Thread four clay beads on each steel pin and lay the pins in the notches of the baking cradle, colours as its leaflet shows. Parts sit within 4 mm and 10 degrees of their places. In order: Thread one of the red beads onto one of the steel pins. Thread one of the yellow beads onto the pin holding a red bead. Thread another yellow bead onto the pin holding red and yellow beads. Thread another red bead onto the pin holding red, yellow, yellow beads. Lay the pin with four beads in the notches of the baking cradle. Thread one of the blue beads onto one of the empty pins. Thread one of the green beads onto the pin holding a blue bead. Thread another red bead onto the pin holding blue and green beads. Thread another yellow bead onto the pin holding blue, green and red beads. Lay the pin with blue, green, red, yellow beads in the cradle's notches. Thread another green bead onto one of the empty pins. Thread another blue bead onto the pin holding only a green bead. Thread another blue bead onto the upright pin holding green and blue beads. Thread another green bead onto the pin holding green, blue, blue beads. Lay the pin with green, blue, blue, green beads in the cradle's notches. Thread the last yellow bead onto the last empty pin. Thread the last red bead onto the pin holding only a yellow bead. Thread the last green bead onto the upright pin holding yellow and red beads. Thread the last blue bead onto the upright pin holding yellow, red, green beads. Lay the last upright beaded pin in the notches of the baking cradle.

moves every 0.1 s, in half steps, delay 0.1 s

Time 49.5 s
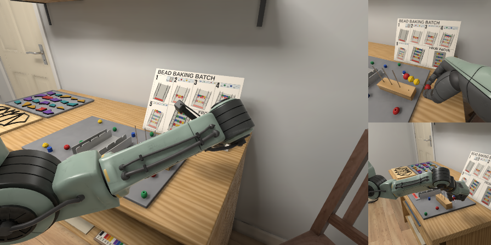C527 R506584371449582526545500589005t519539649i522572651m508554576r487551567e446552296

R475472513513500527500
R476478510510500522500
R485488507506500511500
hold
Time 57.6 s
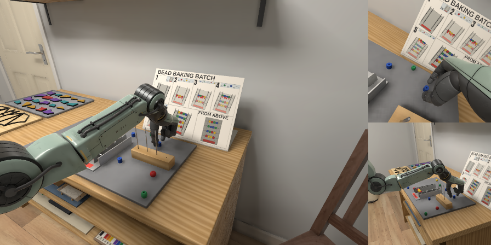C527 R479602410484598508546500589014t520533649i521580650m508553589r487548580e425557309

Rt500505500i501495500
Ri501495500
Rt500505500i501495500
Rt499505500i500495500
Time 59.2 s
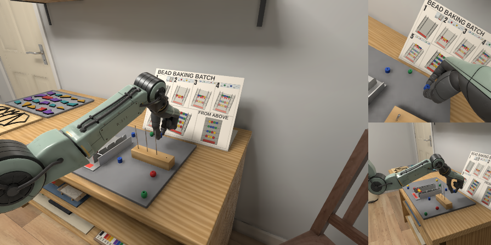C527 R481590408485598509546499589003t519541649i522571650m508553581r487549572e427556310

R535428435t501505499i500495499
R522436421i500494499
R506448416t501506498i501493498m500500499r500501499
R488468426m500500498r500501498
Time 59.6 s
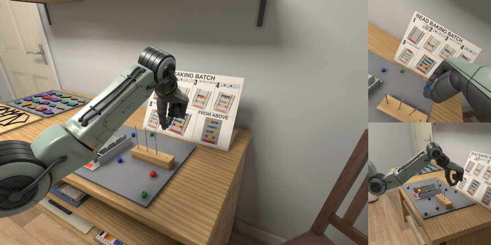C527 R488573394485598509546499589002t519541649i521571650m508553581r487549572e431556307

R480484441i501494498
R485496467
hold
Rt502505499i501495499
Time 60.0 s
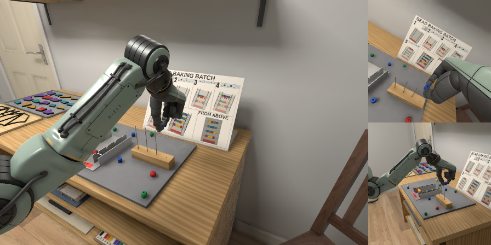C527 R485569382485598509546499589002t519540648i521570650m508553580r487550571e428558300

Rt501504499i500496499m500500501r500500501
R498500501
R485500507m500500502r500499502
R473502513
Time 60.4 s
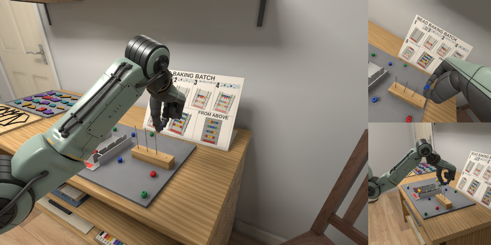C527 R485569382484598508546500589002t520540648i521571650m508553580r487550571e428558301

R475504513
R484506510
R493508504
R498510501
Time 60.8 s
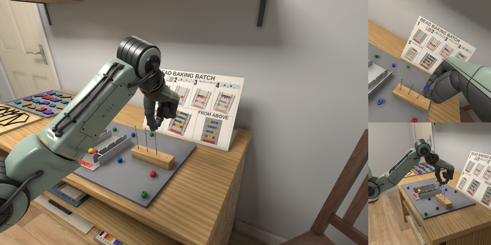C527 R480570384485598508546500589003t520540648i521571650m508553582r487549573e425559301

R500512500
R500514500
hold
hold
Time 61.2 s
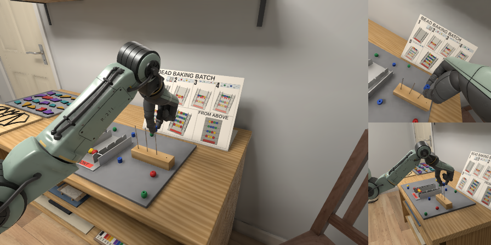C527 R480572384484598508546500589003t520540648i521571650m508553582r487549573e424559300

hold
R501544497t500502500i500498500
R501588497t501500500i500499500
R501600497t500499500i500501500
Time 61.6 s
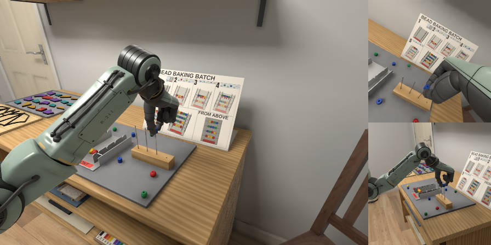C527 R480577384484598508546500589003t520540649i521571650m508553582r487549573e423560299

R501588497
R499552498t500499500i500501500
R499518498t500499500i500502500
Rt500495500i499505500
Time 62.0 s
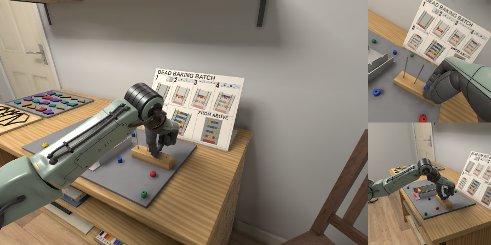C527 R480594384484598508545500589005t520539649i521572651m508553582r487549573e419562294

Rt500494500i499507500m500500503r500499503
Rm500500506r500499505
R501492497t500501500i500501500m499500506r500499505
R505476490t500499500i500502500m499499504r500500504
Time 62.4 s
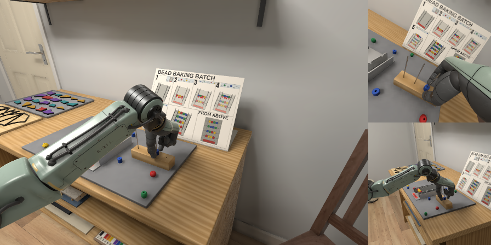C527 R480595384484598508546500589013t520533649i520578651m509553585r487549575e418562294

R513474468t500497500i500503499m500500502
R521490436m500500502
R519506411r500500501
R509514402
